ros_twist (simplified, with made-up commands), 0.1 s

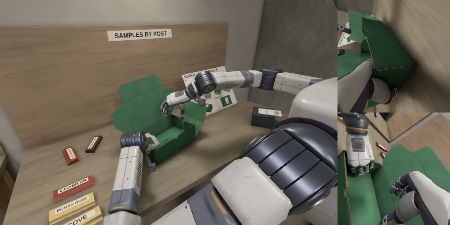R 587 105 160, 37 2 -93, 49 84 21, 59, tips 15 -5 125, 21 67 125, 4 70 126, -12 68 121, -28 70 109. L 567 259 22, 58 12 -80, -20 98 1, 4, tips 12 -37 124, 21 -56 124, 4 -56 125, -12 -55 122, -27 -56 109. Base. Camera -16 465 508, 78 -45 -43, -52 -86 -5

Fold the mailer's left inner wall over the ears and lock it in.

right_twist: {linear: {x: 0.027, y: -0.075, z: 0.011}, angular: {x: -0.34, y: -0.04, z: 0.61}}
right_gripper: {position: 0.047}
right_thumb: {thumb_x: 0.001, thumb_y: 0.022, thumb_z: 0.004}
right_index: {index_x: 0.000, index_y: 0.000, index_z: 0.000}
right_middle: {middle_x: 0.000, middle_y: 0.000, middle_z: 0.000}
right_ring: {ring_x: 0.000, ring_y: 0.000, ring_z: 0.000}
right_little: {little_x: 0.000, little_y: 0.000, little_z: 0.000}
left_twist: {linear: {x: 0.000, y: 0.000, z: 0.000}, angular: {x: 0.00, y: 0.00, z: 0.00}}
left_gripper: {position: 0.000}
left_thumb: {thumb_x: 0.000, thumb_y: 0.000, thumb_z: 0.000}
left_index: {index_x: 0.000, index_y: 0.000, index_z: 0.000}
left_middle: {middle_x: 0.000, middle_y: 0.000, middle_z: 0.000}
left_ring: {ring_x: 0.000, ring_y: 0.000, ring_z: 0.000}
left_little: {little_x: 0.000, little_y: 0.000, little_z: 0.000}
cmd_vel: {linear: {x: 0.000, y: 0.000}, angular: {z: 0.00}}
